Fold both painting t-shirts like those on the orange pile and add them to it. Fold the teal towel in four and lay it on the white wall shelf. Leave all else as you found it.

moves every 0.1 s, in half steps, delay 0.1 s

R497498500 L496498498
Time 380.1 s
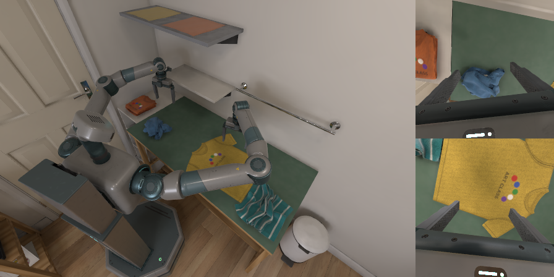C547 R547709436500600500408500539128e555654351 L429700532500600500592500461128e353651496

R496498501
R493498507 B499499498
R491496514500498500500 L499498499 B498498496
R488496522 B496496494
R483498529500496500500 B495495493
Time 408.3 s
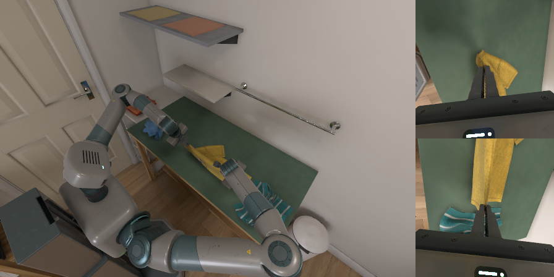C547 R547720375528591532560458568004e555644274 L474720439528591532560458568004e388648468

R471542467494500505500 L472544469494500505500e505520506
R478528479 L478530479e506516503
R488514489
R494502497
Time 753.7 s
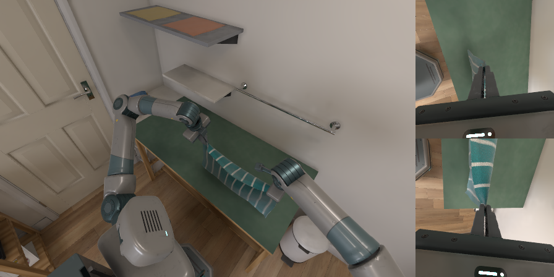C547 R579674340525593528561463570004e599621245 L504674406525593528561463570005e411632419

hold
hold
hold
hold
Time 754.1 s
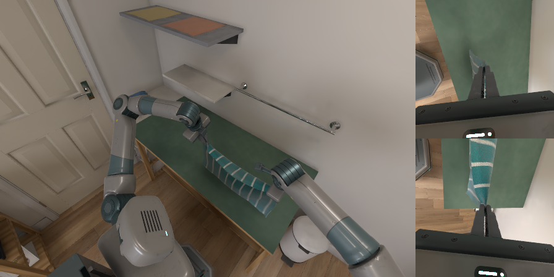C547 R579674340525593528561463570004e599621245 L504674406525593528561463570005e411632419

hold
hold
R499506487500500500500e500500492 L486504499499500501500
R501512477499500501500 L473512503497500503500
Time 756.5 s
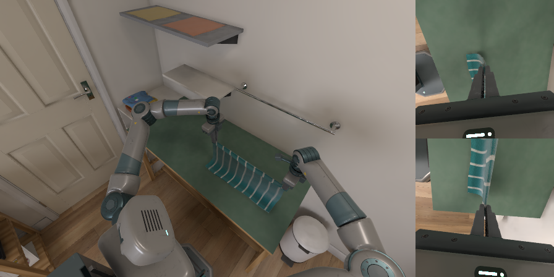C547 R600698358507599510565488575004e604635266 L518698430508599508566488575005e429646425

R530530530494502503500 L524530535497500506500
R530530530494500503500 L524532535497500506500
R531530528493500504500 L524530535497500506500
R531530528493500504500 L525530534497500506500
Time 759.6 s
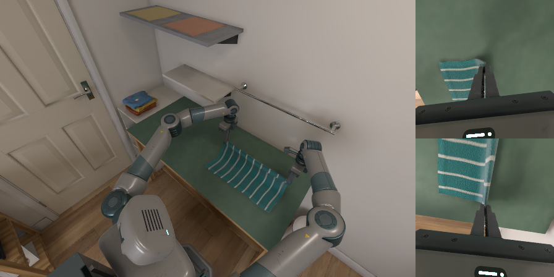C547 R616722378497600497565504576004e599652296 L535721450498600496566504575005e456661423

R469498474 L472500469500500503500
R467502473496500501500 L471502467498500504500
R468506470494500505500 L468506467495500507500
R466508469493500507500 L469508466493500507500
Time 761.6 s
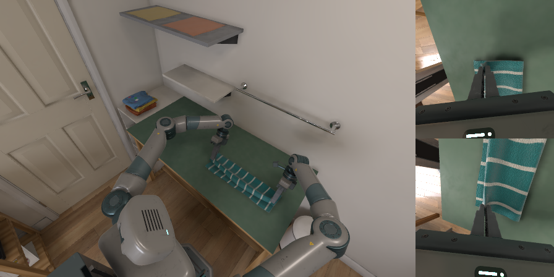C547 R594737357473591470560540569004e603661293 L515737427473592470560540569005e450671426

R497498497 L497498497
hold
L499498499499500501500
L499498499
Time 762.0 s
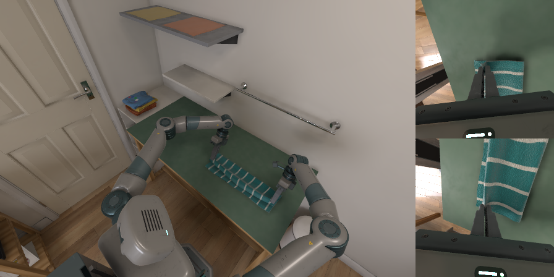C547 R594737357473591469560540569004e603661293 L515737427473591470560540569005e450671426

hold
R501500499
hold
hold
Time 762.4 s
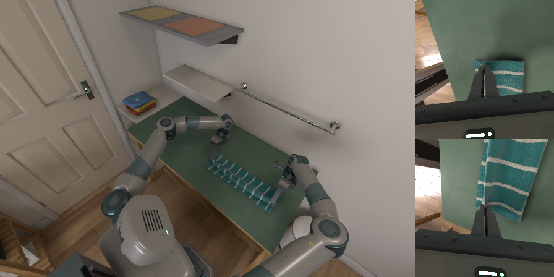C547 R595737357473591469560540569004e603661293 L515737427473591469560541569005e450671426

hold
hold
R497504497501500499500 L497506497501500499500
R496510496503500497500 L497512497504500496500
R496516496504500496500 L496518496506500495500
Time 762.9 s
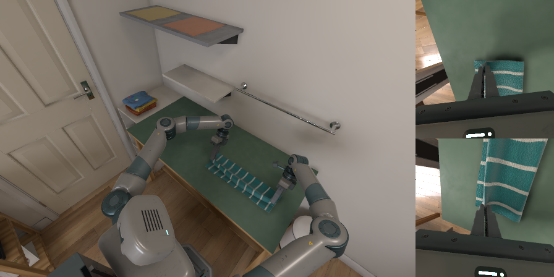C547 R595738357474592470561539569004e604662293 L515738427474592470560540569005e449671427

R496518496506500495500 L496518496506500495500
R497520497507500496500 L496520496504500496500
R499520496507500496500 L497518497506500495500
R499516496512500492500 L500516497510500491500
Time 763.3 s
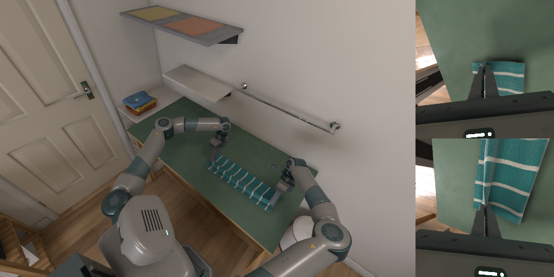C547 R594742356477594474562535570004e605662290 L514742426477594473562535570005e446672427

R499512499515500487500 L499512499515500487500
R499508499519500483500e510482469 L499508499519500483500e461490508
R500508500519500483500 L500508500521500481500
R500510500521500481500 L501510501521500481500
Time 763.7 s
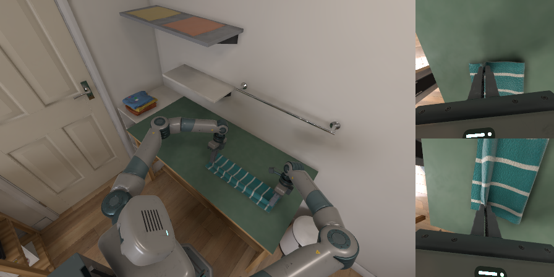C547 R594744356485597483564523573004e607660284 L514744426485597483564523573005e440671429

R501512501521500481500 L501510501519500483500
R500512500519500485500 L501506501518500484500
R500508500516500488500 L500504500516500485500
R500508500513500488500 L499504501515500487500
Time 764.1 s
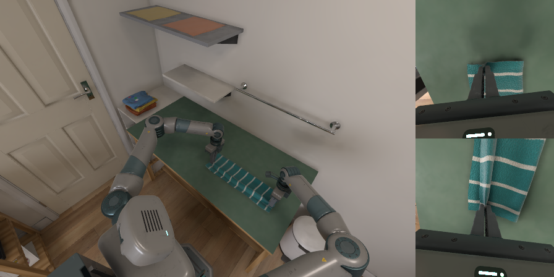C547 R595745357494600494566508575004e609658278 L515745426495600494566508575004e433670430

R500510500513500488500 L500504500512500489500
L500504500509500492500
hold
hold
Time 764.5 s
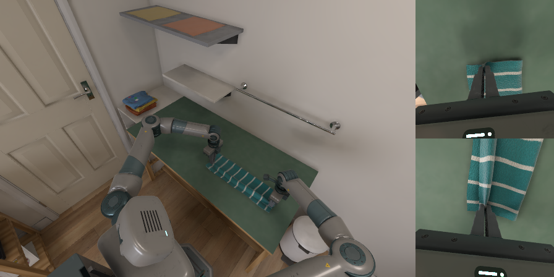C547 R595745357500600500566500575004e610657275 L515746426500600500566500575004e430670430

hold
R497506497500500500510 L497502500500500500510
R496506496500500500509 L496502498500500500508
R495506494 L496502496
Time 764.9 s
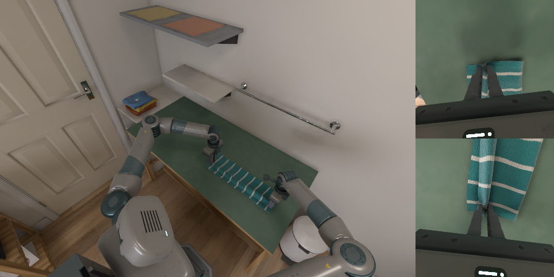C547 R595746357500600500566500575013e610657275 L515746427500600500566500575013e430670430

R495502494500500500504 L495500494501500501505
R493502493 L493500493
R493502493500500500505 L493500493500500500505
R495500491 L492502491
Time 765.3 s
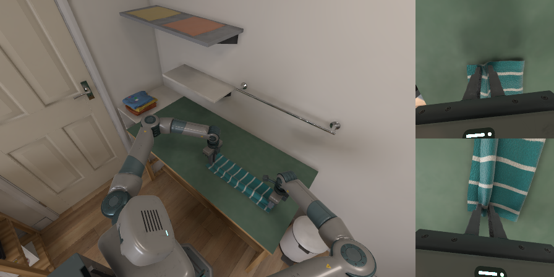C547 R594746356500600500566500575022e610657275 L514746426500600500566500575023e429670430

R495500491500500500505 L493502493500500500505
R495500491 L492502491
R493500493500500500505 L493500493499500501505
R493500493 L492500491499500501500
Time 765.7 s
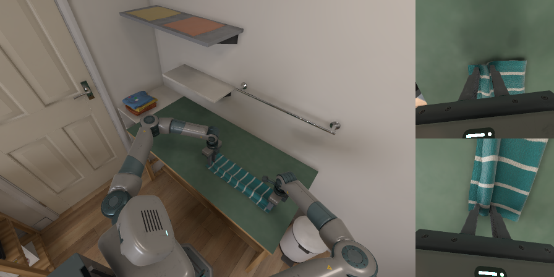C547 R593746355500600501566500575032e610657274 L513746425500600500566499575033e428670430

R493500493499500499505 L493500493499500501505
R493500493 L493500493
R493500493500500500505 L493500493500500500504
R493500493 L493500493
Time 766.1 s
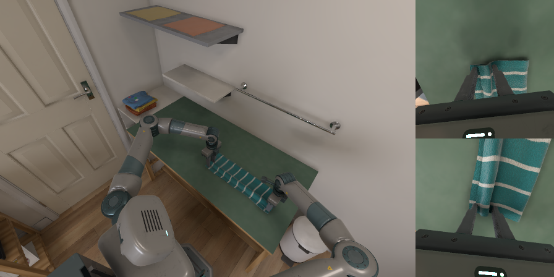C547 R592746354501600500566499575042e610656273 L512746424500600500566500575042e427670430

R493500493 L493500493
hold
hold
hold
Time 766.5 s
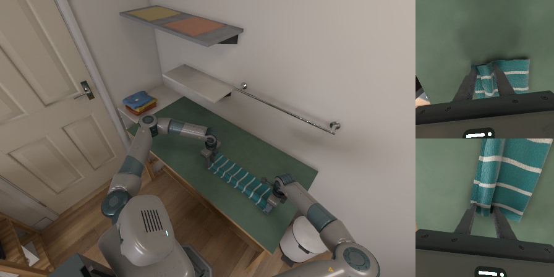C547 R591746353500600501566499575042e610656272 L512746423501600500566499575042e427670431

R500480497 L499482499
R500462497 L499462499
R499446499 L499446499
R494444503500500500490e491470502 L502442496500500500490
R478456517504500507500 L521456481495500494500
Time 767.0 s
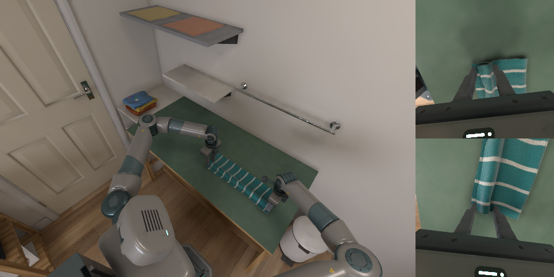C547 R591740353500600501566499575042e610653271 L511740423500600500566500575042e426667430

R458472538511500515488 L543474464488500487485e517494498
R444486551515500519500 L559486452484500482500
R438490556517500519490 L564488448483500481490
R435490556519500521500 L564488448481500479500
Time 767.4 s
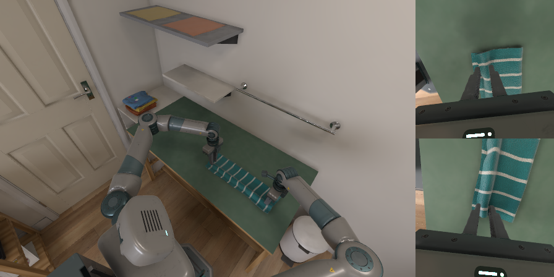C547 R585736359492599506566500575012e609653274 L519735418507600493566500575012e429667430

R436488555519500521497 L564490448481500479497
R439494552517500519500 L559496449484500482500
R442500549515500516500e497522524 L558500451487500482500
R445508547512500513500e494520529 L555506450488500484500
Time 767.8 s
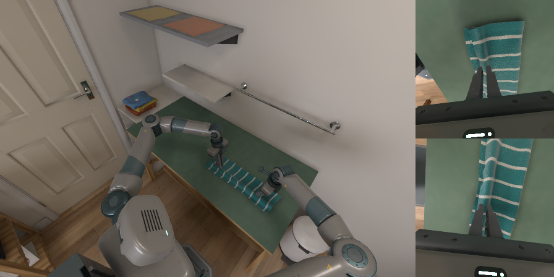C547 R574734369481597517566500575009e609657277 L530734409518597483566500575009e433670430

R444508545512500513491e494520529 L554506449489500485491
R444508545514500512500 L552508450488500487500
R447506543514500512500 L549506453489500488500
R463504531 L534504466492500491500
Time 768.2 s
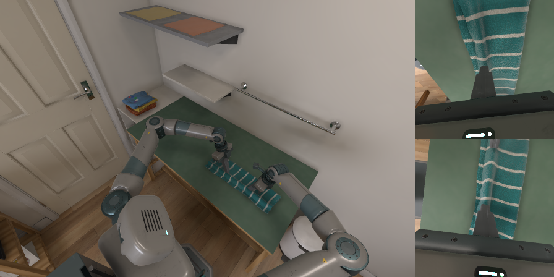C547 R565736377474594523566500575000e608660282 L539736401526594477566500575000e438674429

R481500515504500504500 L516502482
hold
hold
hold
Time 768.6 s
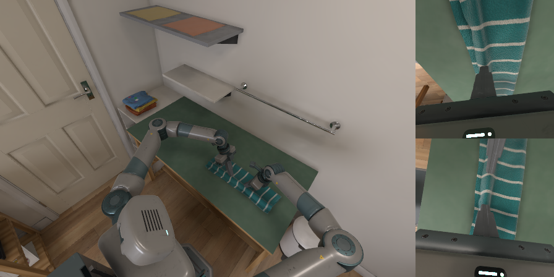C547 R561736380471592526566500575000e608661283 L542736398529592474566500575000e439675429

R488510487 L487508485
R479518476 L477516475
R481520476 L479520476
R493514490 L491516490
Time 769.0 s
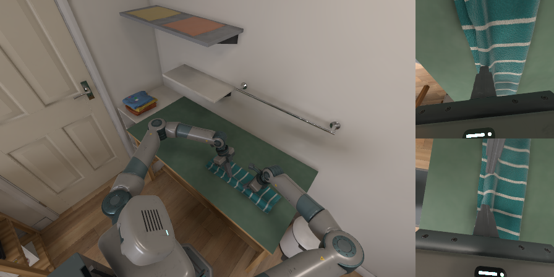C547 R559739378471592526566500575000e609662282 L540739395529592475566500575000e437676430

R503512503 L503512500
R507512507 L505510506
R507510507 L507510507
R505508506 L505508506
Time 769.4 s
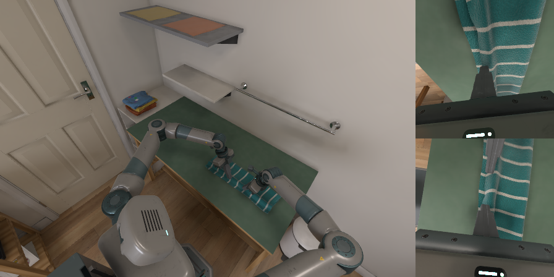C547 R560741379471592526566500575000e609664283 L541741395529592474566500575000e438678430

R504508504 L504508504
R503508503 L503508503
R501508501 L501508501e507502499
R501508501 L501508501e504498499
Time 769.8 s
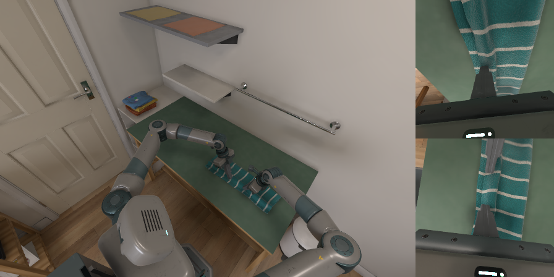C547 R560743379471592526566500575000e608665283 L541743396529592474566500575000e438679430

R501508501 L500506500e500502500
R501508499 L500508500
R499502496 L497502497
R496500493 L495500494
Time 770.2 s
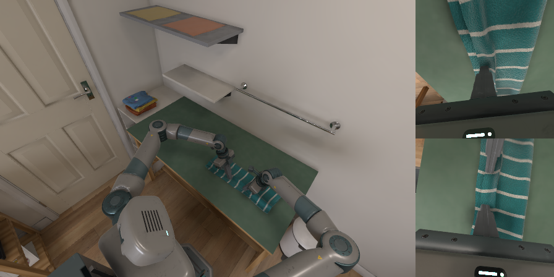C547 R561744380471592526566500575000e608666283 L542744397529592474566500575000e438679429

R493500490 L490500492
R493500490 L490500492
R493500490 L490500492
R493500490 L490500492
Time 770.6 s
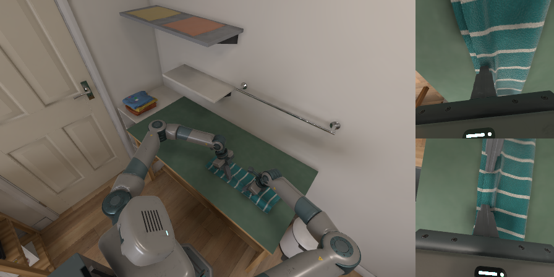C547 R560745378471592526566500575000e609666282 L540744396529592474566500575000e437679430

R495498491
hold
hold
hold
hold
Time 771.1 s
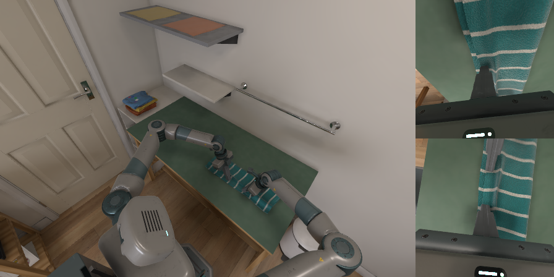C547 R559745377471592526566500575000e609666282 L539745395529592474566500575000e437679430

hold
L499498496
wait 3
R496500496e498494504 L496500496
R493500493e500496500 L493500493
R492498491 L492500491
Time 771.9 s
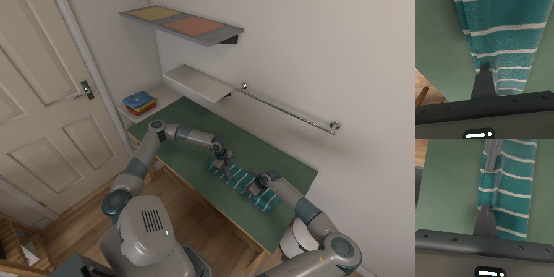C547 R559745377471592526566500575000e609665282 L539745395529592474566500575000e436679430

R493500490 L491500490
R493500490 L491500490
R495498491 L490498492
R499492496 L496492498
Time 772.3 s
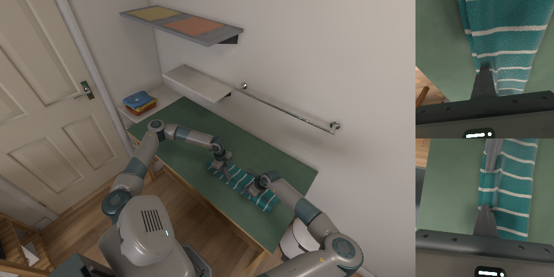C547 R558745376471592526566500575000e609665281 L538745393529592474566500575000e435679430

R504484504 L501484504
R508480509 L508480509
R511480512 L511480512
R514490512 L512490516
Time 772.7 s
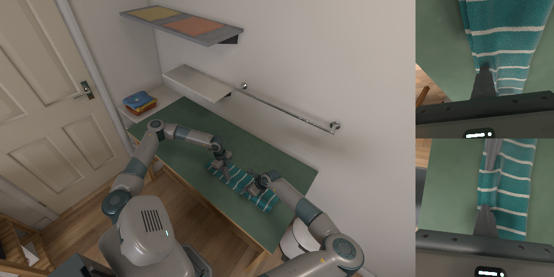C547 R559743377471592526566500575000e609664281 L538743394529592474566500575000e436678430

R518502514 L512502519
R519512515 L512512519
R521516514 L510516520
R521512500499500499500 L498512521501500501500
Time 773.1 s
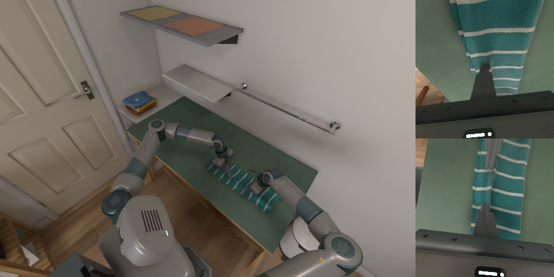C547 R562743379471592526566500575000e609666283 L541743397529592474566500575000e438679430

R525504486497500497500 L483506523503500503500
R527500476496500496500 L472504523504500504500
R527500473496500496500 L469502523504500504500
R526500472496500493500 L469500523505500506500
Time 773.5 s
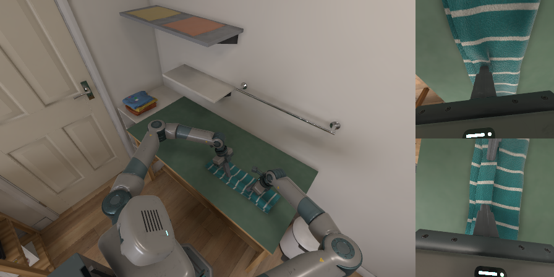C547 R566744377472593524566500575000e610666280 L538744401527593475566500575000e435679430

R526500472496500493500 L470498524505500506500
R526500472495500494500e504490486 L470498524505500506500
R526500472495500494500e504492486 L470498524505500506500
R528500472495500494500e504492486 L470500524505500506500
